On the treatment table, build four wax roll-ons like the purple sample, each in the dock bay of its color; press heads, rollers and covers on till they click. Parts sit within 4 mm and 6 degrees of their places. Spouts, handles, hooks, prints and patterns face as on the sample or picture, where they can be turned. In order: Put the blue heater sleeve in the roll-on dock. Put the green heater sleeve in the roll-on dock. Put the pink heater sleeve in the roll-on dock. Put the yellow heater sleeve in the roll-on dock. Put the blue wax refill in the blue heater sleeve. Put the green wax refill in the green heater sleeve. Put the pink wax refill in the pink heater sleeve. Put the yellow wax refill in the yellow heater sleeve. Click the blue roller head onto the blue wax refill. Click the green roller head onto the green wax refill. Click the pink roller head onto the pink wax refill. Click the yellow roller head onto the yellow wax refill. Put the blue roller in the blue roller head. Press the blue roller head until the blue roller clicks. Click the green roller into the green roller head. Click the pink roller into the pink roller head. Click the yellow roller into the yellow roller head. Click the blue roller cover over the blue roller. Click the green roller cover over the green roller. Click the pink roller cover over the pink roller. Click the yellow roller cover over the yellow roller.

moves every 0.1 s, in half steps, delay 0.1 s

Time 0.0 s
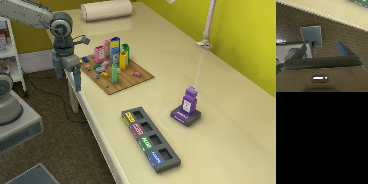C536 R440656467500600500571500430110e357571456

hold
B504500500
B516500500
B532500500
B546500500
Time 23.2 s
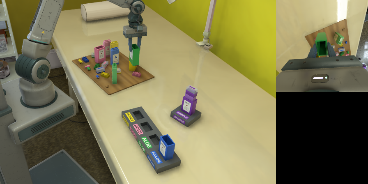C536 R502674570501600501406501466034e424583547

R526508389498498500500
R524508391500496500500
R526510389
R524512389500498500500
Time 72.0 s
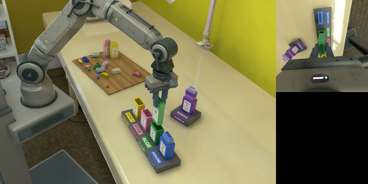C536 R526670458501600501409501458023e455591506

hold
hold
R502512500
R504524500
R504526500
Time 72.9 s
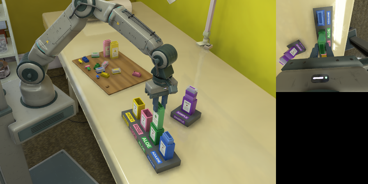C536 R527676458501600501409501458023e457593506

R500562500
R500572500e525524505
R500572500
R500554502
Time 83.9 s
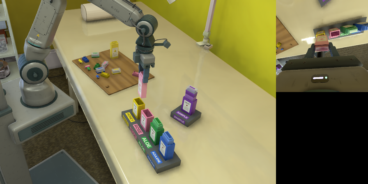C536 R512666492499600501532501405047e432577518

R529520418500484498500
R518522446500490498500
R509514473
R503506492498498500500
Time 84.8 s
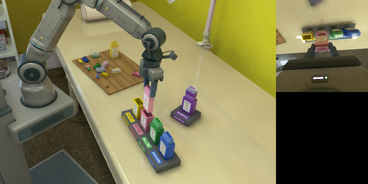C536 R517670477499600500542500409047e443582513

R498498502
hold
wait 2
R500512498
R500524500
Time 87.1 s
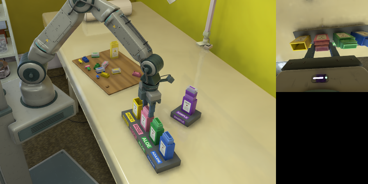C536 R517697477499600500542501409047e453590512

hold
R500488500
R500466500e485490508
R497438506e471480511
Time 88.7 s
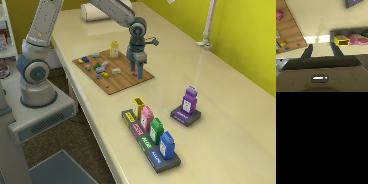C536 R503680527500600499544500410064e428577526

R467504608
R467504608500498500476
R469506608
R469506608e486508542
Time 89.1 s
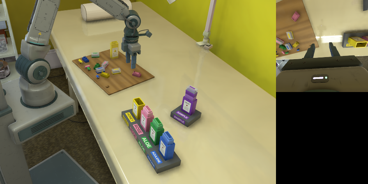C536 R496681550500600500545499411040e423577532

R469506608
R467506608502498500500
R467508608
R469508606
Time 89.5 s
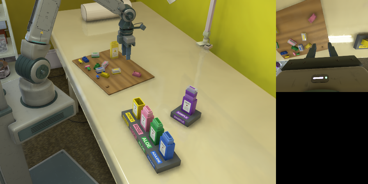C536 R490682572500600500545500411040e421579540

R469510608
R469510608500498500500
R467512606
R467512606
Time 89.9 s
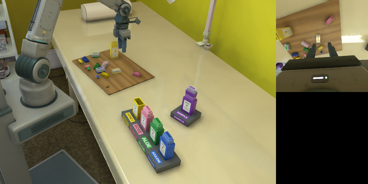C536 R484684595500600500546500411040e420583550

R469510606
R469510608500498500500
R469512608
R467512608502498500500
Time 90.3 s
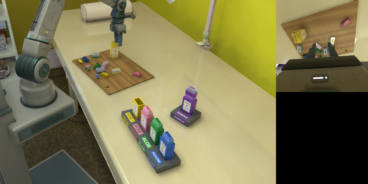C536 R477687617500600499547499412040e419589561

R467514606e492548559
R473518589e494548553
R481524566
R490522537
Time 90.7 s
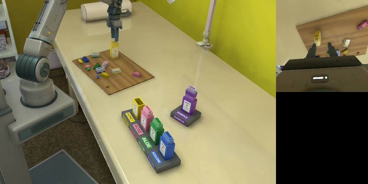C536 R471690637500600499547499412040e418599573

R496510515
hold
hold
hold
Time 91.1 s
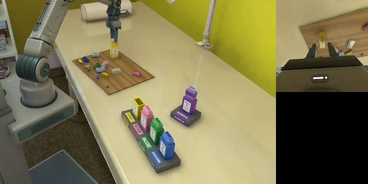C536 R470692640500600500547500412040e418603576

hold
hold
R502500498
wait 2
R502500500
hold
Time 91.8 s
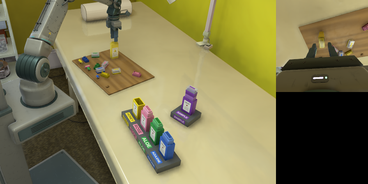C536 R471692640500600500547500412040e418603576

R500502500
R500516500
R500532502
R500542502
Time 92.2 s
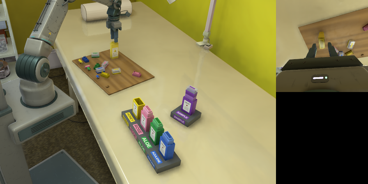C536 R471694640500600500547500412040e419603576

R500540500
R500528500
R500516500
hold
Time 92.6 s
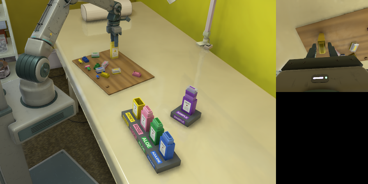C536 R471701640500600500547500412040e420606578

hold
R500500500500500500480
hold
hold
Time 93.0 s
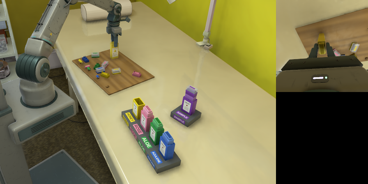C536 R471702640500600500547500412023e420606578

hold
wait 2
R500476498
R500452496
R506428477500504500500
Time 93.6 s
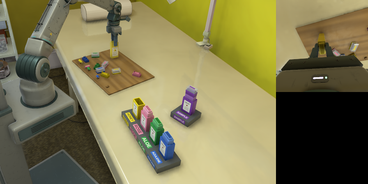C536 R471699640500600500547500412023e420606578

R513422454500510500500
R522436425500518500500
R526456405500526500500
R527470396500532500500
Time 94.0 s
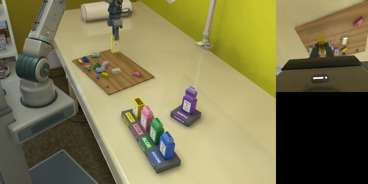C536 R474686629500600500539500408023e418596570

R529470394498536500500
R529472394498536502500
R529474394500536502500
R529474392500536500500e489468453
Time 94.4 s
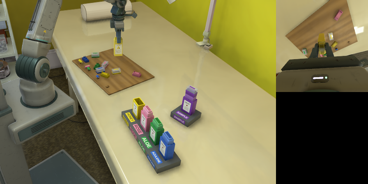C536 R480680607500600500515500401023e416587558

R529474392498538500500e489470455
R527476394498538500500e493474454
R529478394500536500500
R531480392500536500500
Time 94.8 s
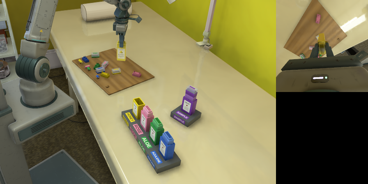C536 R485675585500600500488500401023e415580548

R529480392498536500500
R529484392498538500500
R529486392500538500500
R531486392500536498500
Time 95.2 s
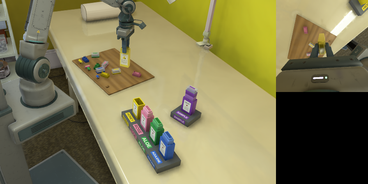C536 R491671563500600500462500407023e415576539

R531488392498536500500
R529490392498538500500
R529492392500538500500
R529492392500536500500
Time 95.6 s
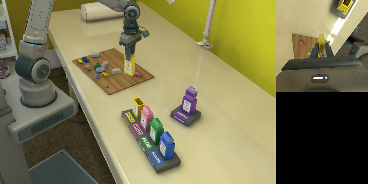C536 R497669540500600499439499421023e417575533

R529494392500536500500
R529496392498538498500
R528494390498538498500e532510499
R529494392500534500500
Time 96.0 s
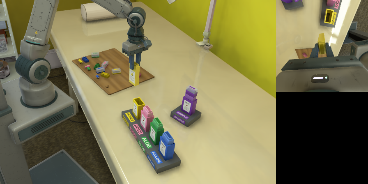C536 R503668518500600499420500440023e421575529

R529498398500528500500
R523508417500520500500
R514516444500514498500
R507514473
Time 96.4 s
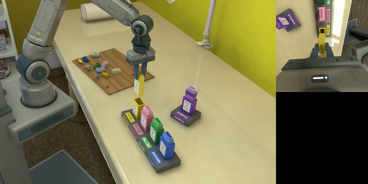C536 R508668500500600500411500455023e430578528

hold
hold
hold
hold
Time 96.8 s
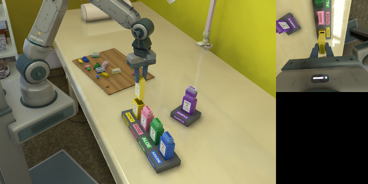C536 R508670497500600499410500457023e432579528

hold
R498500502
hold
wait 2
R500512498
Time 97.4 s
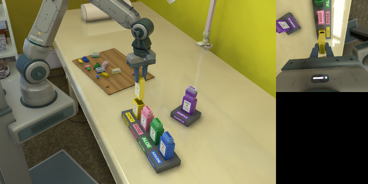C536 R508670497500600499410500457023e432579528

R500524496
R500528496
R500522498
R500520498
